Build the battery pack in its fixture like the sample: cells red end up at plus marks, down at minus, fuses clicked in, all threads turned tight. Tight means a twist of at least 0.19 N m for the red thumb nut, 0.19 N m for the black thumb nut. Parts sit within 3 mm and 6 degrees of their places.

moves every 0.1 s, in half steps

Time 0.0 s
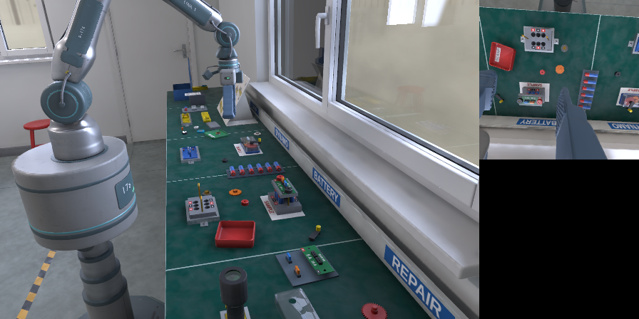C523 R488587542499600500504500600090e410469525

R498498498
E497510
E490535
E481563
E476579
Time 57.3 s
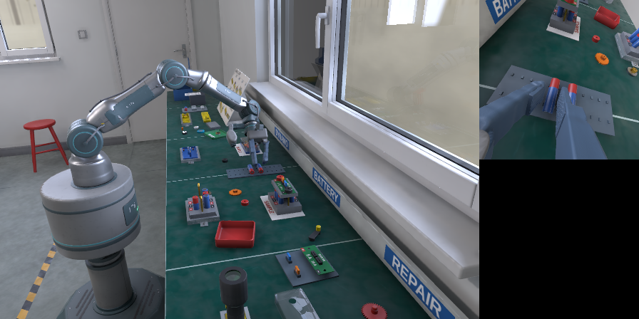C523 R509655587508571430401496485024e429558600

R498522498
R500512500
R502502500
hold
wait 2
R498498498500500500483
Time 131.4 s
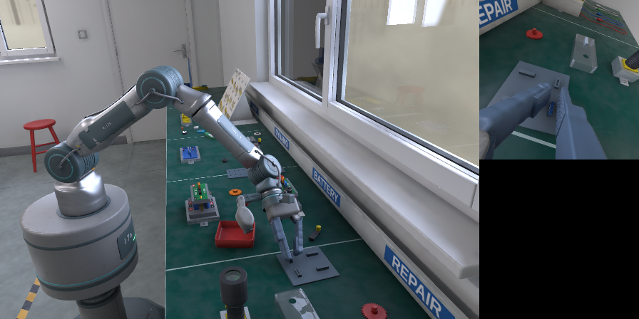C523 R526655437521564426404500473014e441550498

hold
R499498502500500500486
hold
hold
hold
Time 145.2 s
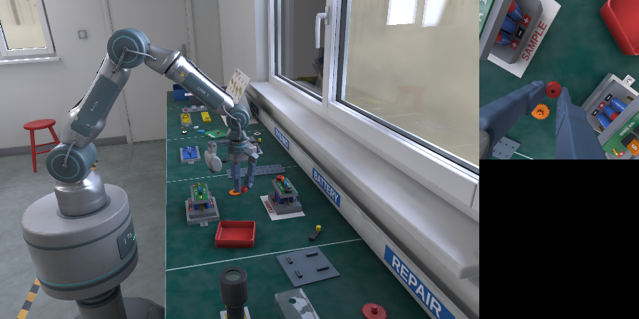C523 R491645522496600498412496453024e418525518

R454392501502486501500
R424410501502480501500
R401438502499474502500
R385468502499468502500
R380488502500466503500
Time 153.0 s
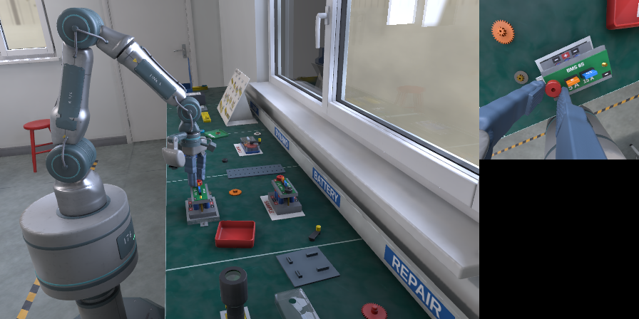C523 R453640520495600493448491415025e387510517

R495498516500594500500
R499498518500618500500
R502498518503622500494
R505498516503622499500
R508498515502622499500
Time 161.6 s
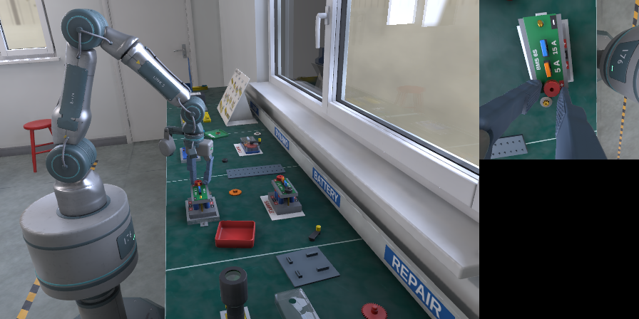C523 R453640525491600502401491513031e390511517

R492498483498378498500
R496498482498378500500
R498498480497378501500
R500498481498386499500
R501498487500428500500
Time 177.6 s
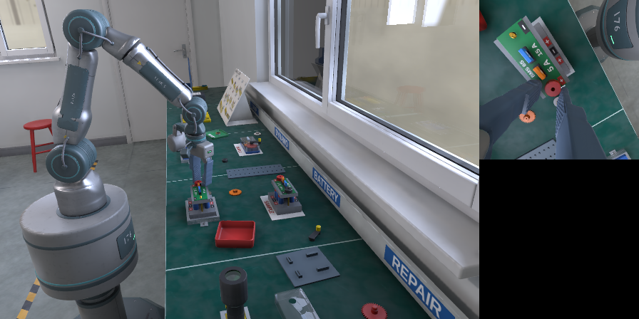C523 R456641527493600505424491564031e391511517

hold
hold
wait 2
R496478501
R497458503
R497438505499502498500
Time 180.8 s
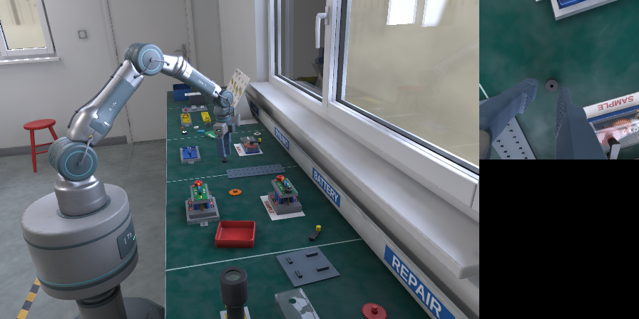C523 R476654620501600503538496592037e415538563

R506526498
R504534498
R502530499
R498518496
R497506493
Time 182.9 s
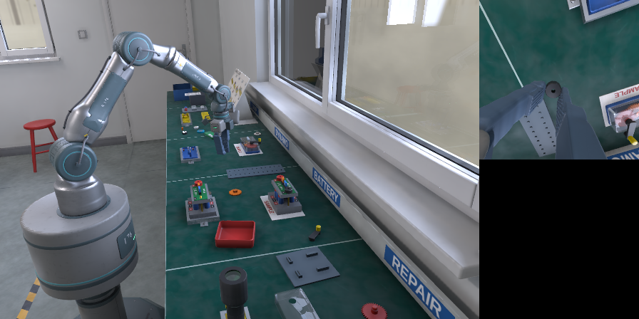C523 R476645604503600505541495591024e410528552

R488468372498510501500
R487470369498510501500
R489472369498508501500
R488470369497508499500
R488470368497510499500
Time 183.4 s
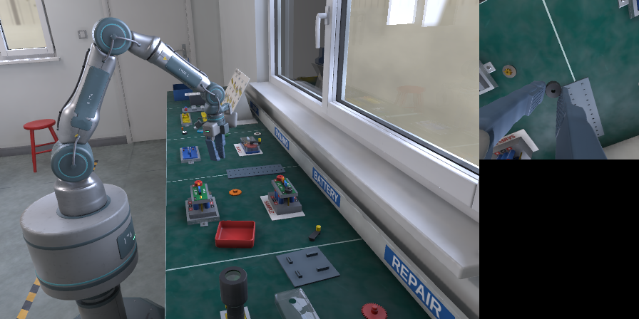C523 R473637571503600505548494587024e401517534

R488470367497510499500
R488470368497508499500
R488470369497508499500
R488470368497508499500
R489470369497510499500
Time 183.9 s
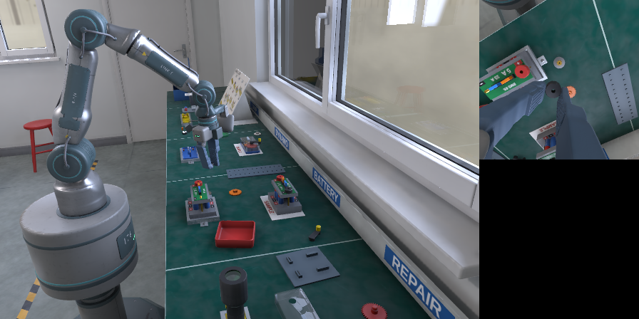C523 R470630537504600505555494583024e390511519

R489472368498510501500
R489472369498510501500
R489476372497508500500
R490502393497506500500
R493530419497506500500
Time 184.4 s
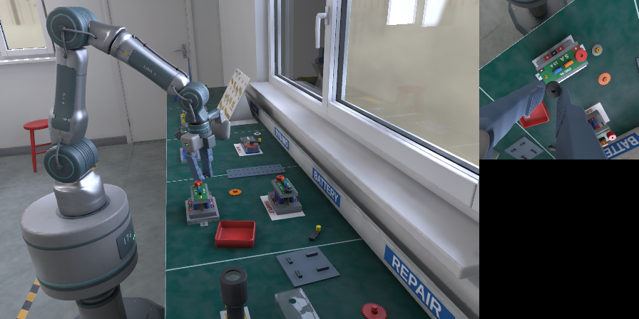C523 R468626503505600505562493578024e385509511

R498546456
R499544483
R499524498
R498508501
R498498501
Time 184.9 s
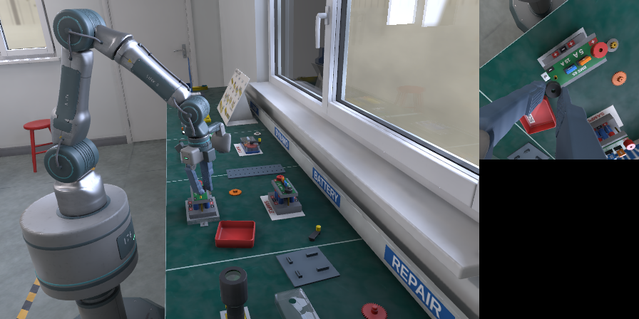C523 R467634499505600504563494578024e390511509

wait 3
R498498501
hold
hold
R491506508
R486514514
R487516513
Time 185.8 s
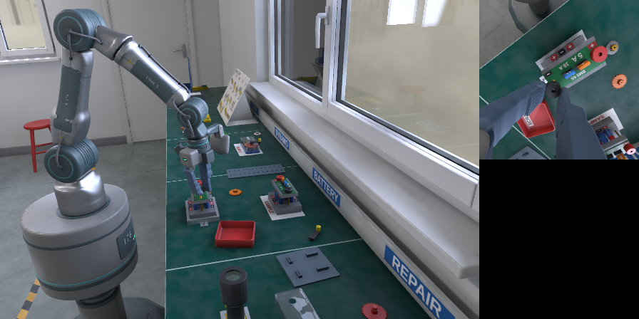C523 R466636501505600504563494578024e390511509

R491514508
R494510502
hold
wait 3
R500500500
R500504500
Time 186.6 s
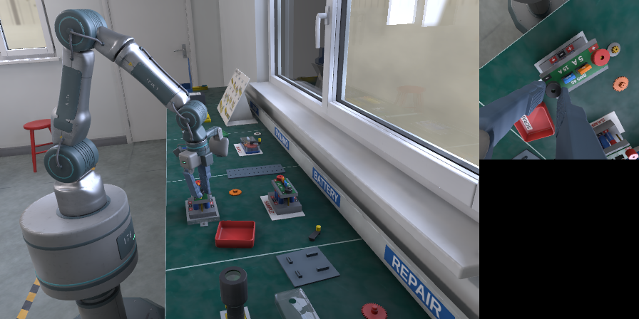C523 R465638501505600504563494578024e391511509

R497506500
R497504500
R497504500
hold
R498500501
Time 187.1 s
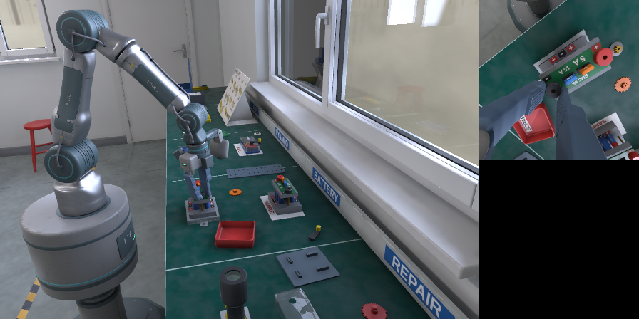C523 R465640501505600504563494578024e392511509

hold
hold
R499498496502540499500
R500498490502580499500
R497498489500598500500
R496498488500598500500
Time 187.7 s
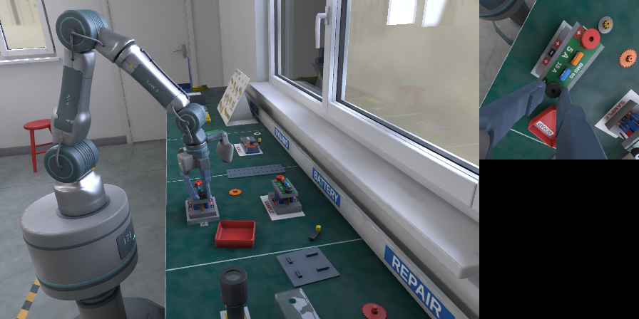C523 R465640500506600502586494550024e391511509

R494498489500598500500
R490498489500598500500
R489498491500596500500
R489498493500590500510
R493496496500558500507
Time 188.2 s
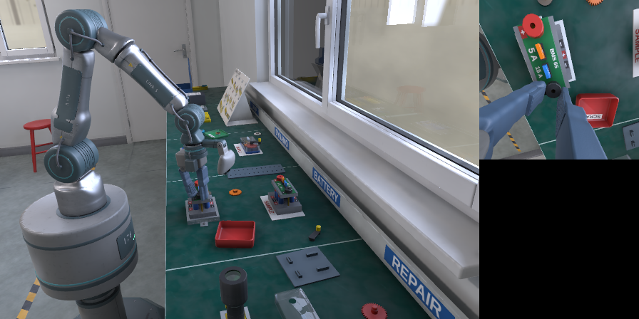C523 R464640497505600497593494465024e391511509

R496496500498522501500
hold
R499498503499492498500
R507496503500454496500
R512496505501414495500
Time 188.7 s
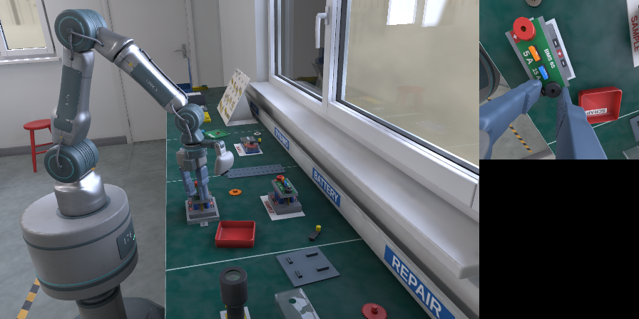C523 R464640496506600496591493460031e390511509

R512496508501392497500
R509496512500390498500
R504496516500388498500
R501498518500388500500
R497498518500388500500
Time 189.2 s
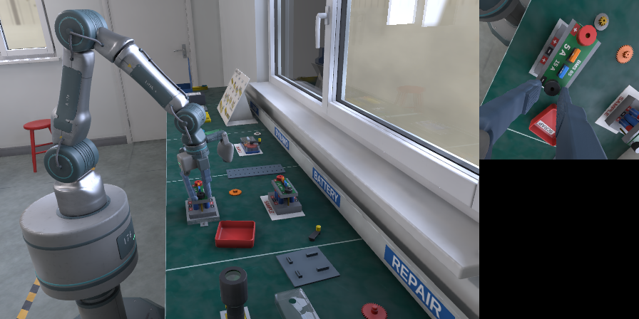C523 R466639500507600504583491555031e391511508

R495500518500396500489
R494498508500434500500
R496498501500484500500
R497498490500546500500
R499498487500596500500
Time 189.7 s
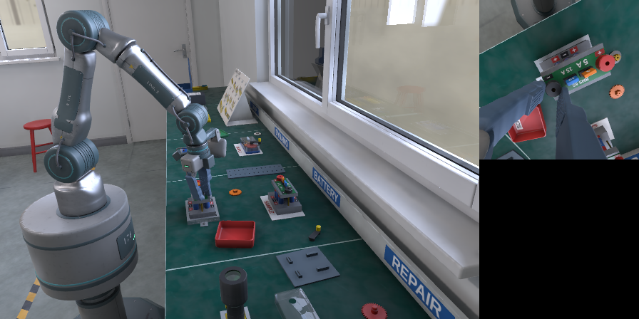C523 R466640501505600507558491581024e392512508

R498496484502618499500
R495496482501622499494
R491496483502622501500
R488496486502622501500
R485496489500622500500
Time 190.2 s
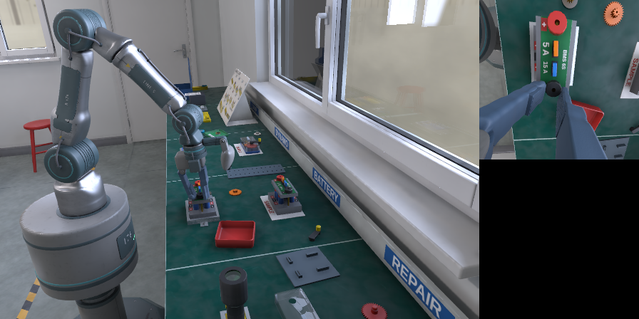C523 R465640497509600499599491485024e390511509

R483496493500614500510
R488496496500574500507
hold
R497498500
R500498500500492500500
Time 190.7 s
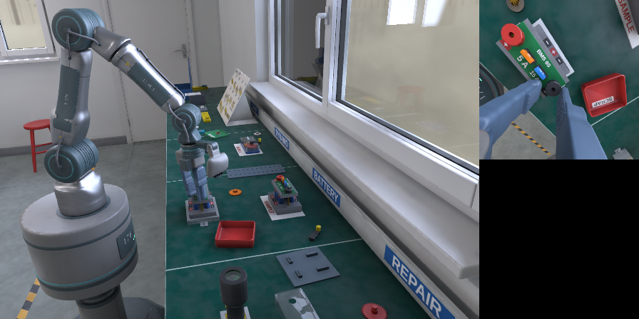C523 R463640495507600494576491436031e389510509

R507498505500450500500
R513498507498406501500
R515498512498382501500
R512498515500378500500
R508498517500378500500
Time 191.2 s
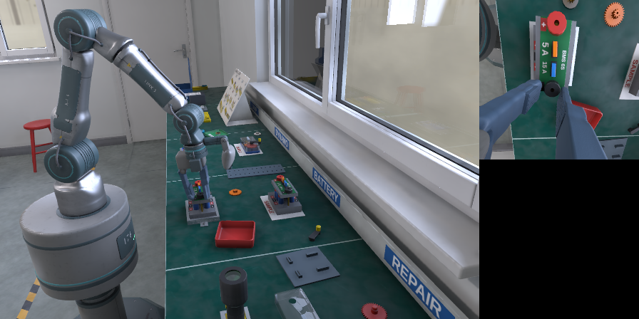C523 R465640497508600499600492498031e390511509

R504498518500378500500
R498498520500378500500
R493498519500386500489
R493498510500426500500
R496498501500480500500
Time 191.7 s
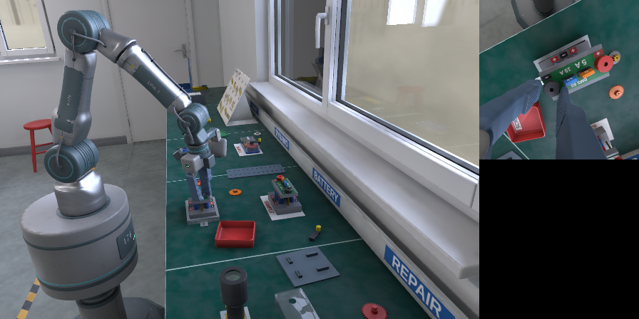C523 R466640502504600507548492587031e393512508

R499498489502546499500
R500496484502594499500
R498496484500616500500
R495498482500622500500
R490496485500622500500
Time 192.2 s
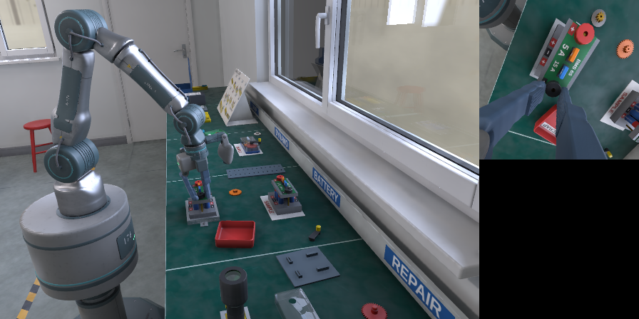C523 R466640498508600503595491529025e391511508

R488496486500622500494
R485498489500622500500
R483496493500614500510
R488496496500572500507
R494498499500528500500
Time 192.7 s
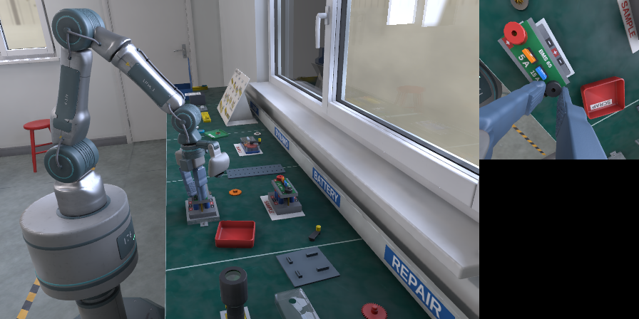C523 R463640496507600494578491438030e389510509

R497498500
R498498501501492502500
R505498503498450501500
R514498507498404501500
R515498512500382500500
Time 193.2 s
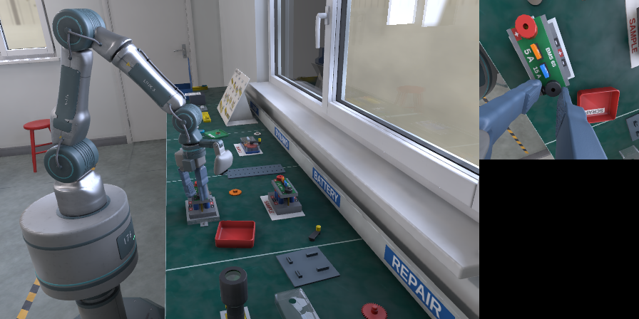C523 R464640496508600496594491466031e390511509

R512498515500378500500
R508496517500378500500
R504496518500378500500
R498498520500378500500
R493498519500386500500
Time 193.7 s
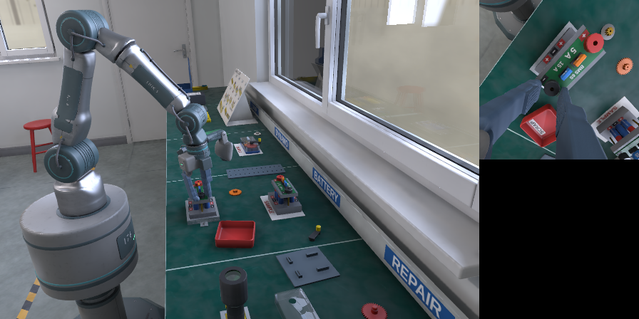C523 R466640500506600506572492568031e392512508

R495498511500426500500
R498498504
hold
hold
R497498499500500500489
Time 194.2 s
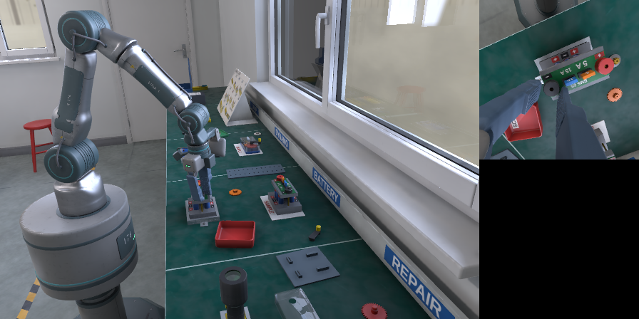C523 R466640502504600507547492588031e393512508

R497498495500508500500
R497498490502550499500
R499498487502594499500
R498496484500618500500
R495496482500622500494
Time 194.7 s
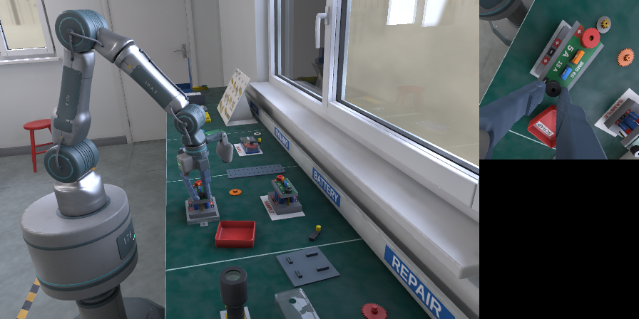C523 R466640499508600504592491539024e391511508

R491496483500622500500
R488496486500622500500
R485496489500622500500
R483496493500614500510
R488496496500572500507
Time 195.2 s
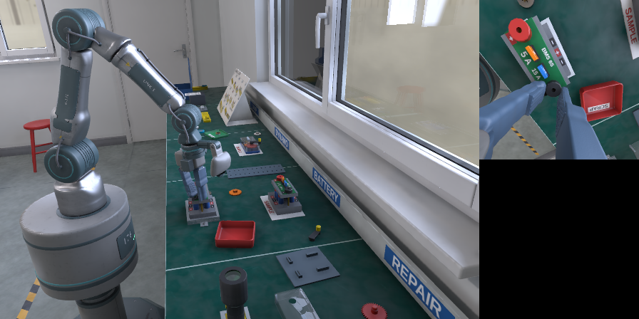C523 R463640496507600495584491446024e389510509

R494496499500528500500
hold
R500498500501492502500
R508498504500450500500
R513498507500406500500
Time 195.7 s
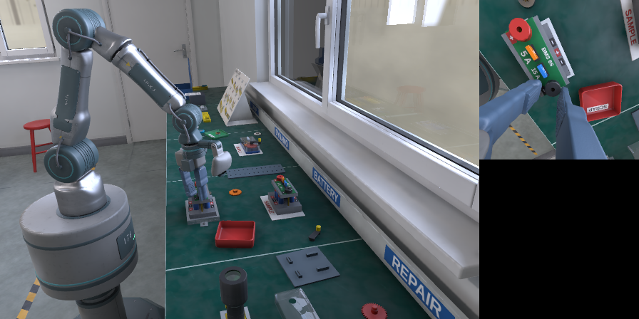C523 R464640496508600496589491456031e389511509

R515498512500382500500
R512498515498378501500
R506498517498378498500
R502498520500378500500
R498498520500378500500
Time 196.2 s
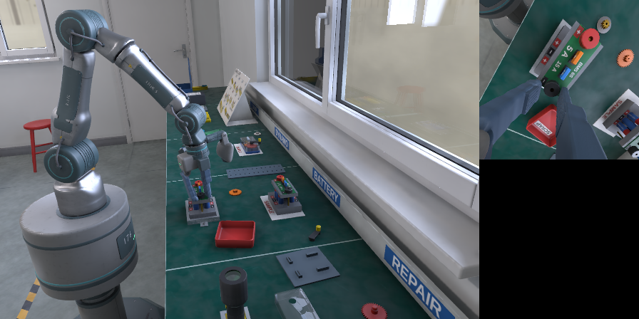C523 R466640500507600505580492560031e391511508

R496498519500386500489
R493498510500426500500
R494498499500480500500
R499498489502546499500
R501496486502594499500
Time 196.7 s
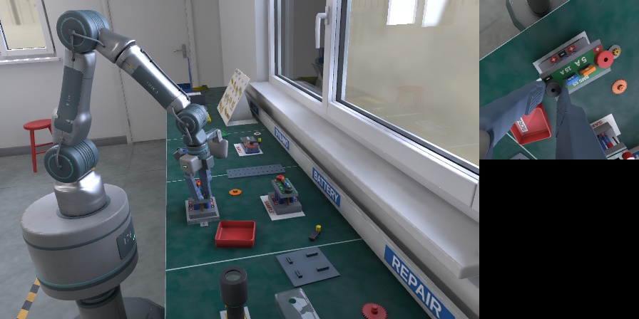C523 R466640501506600507566491575025e392512508

R498496484500618500500
R494496483500622500494
R490496485500622500500
R488496486500622500500
R485498489502622500500
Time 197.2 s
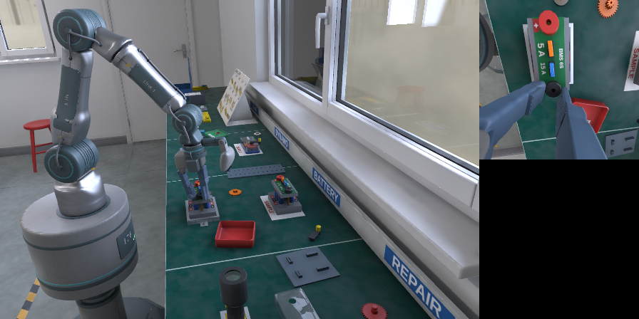C523 R465640497509600498599491485025e390511509

R483496493502614500510
R487496494500572500506
R493496497500528500500
R497498500
R498498501501492502500
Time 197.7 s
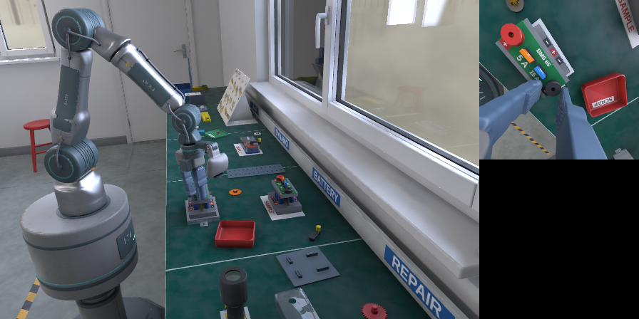C523 R463640495507600494576491436031e389510509

R507498505498450501500
R514498507498404501500
R515498512500382500500
R512498515500378500500
R508498517500378498500
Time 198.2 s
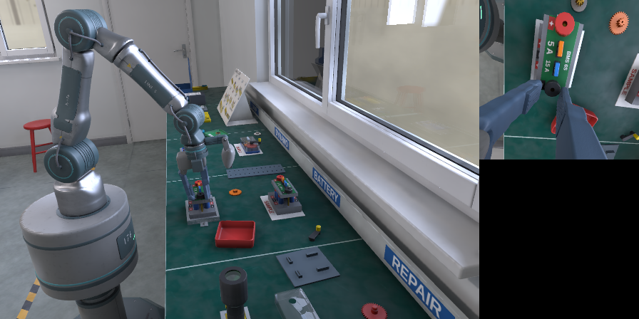C523 R466640498508600501598492520031e391511508

R504498520500378498500
R498498520500378500500
R494498518500386500489
R495498509500426500500
R496498501500480500500
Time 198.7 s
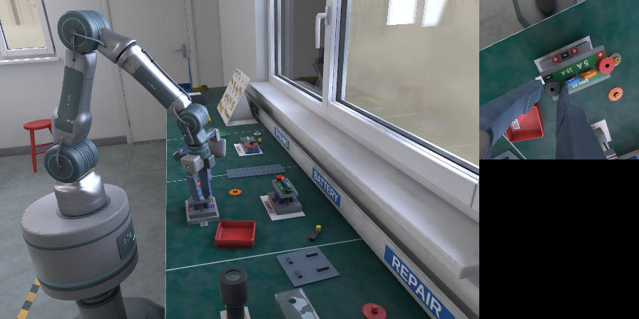C523 R466640502504600508547491588025e393512508

R498498492500546500500
R498496485500594500500
R497496482500618500500
R494496483500622500494
R490496485500622500500
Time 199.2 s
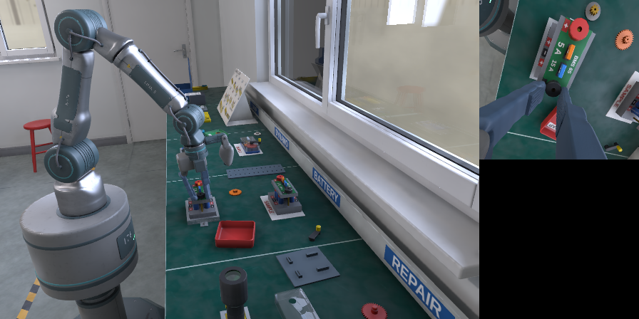C523 R465640498509600502598491518025e391511508

R488496486500622500500
R485496489502622500500
R483496493502614500510
R488496496500574500506
hold
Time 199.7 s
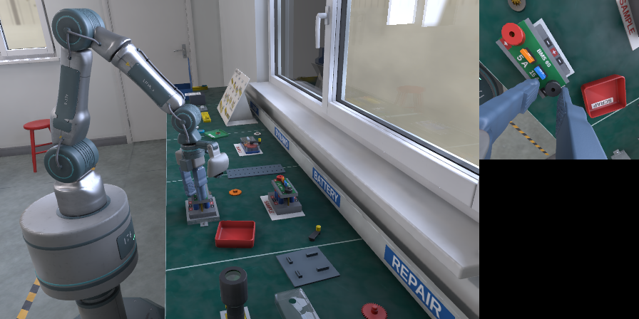C523 R463640496507600494577491437035e389510509

hold
R500498500501490502500
R505498503500450500500
R513498507500406500500
R515498512498382501500
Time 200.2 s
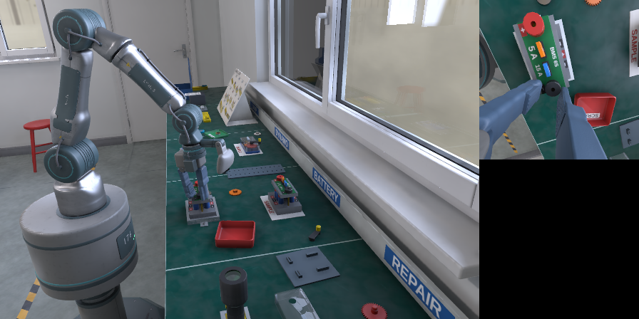C523 R465640496508600498597492476031e390511509

R512498515498378501500
R508498517500378498500
R502498518500378498500
R498498520500378500500
R495498520500386500500
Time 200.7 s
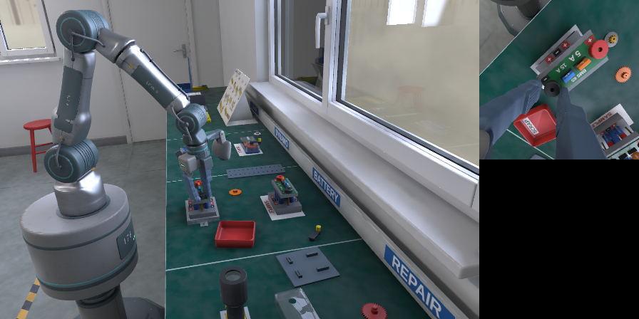C523 R466640501506600506565491576031e392512508

R496498513500428500500
R498498504500472500500
hold
hold
R496496497500500500489
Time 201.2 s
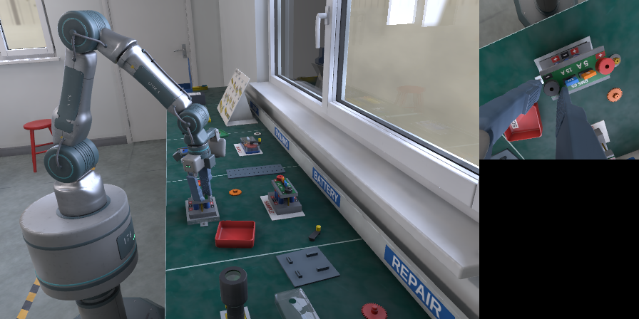C523 R466640502504600508546491588031e393512508

R495496496500508500500
R497498490500550500500
R499498487500596500500
R498498484500618500500
R493498483500622500494
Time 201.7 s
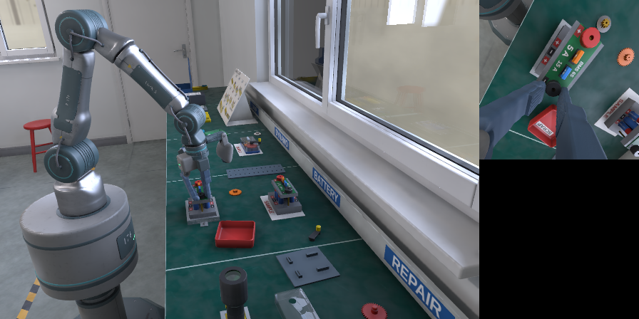C523 R466640499508600503592491539025e391511508

R490498485500622500500
R488498486502622501500
R485498489502622500500
R483498493500614500510
R488498496500572500506
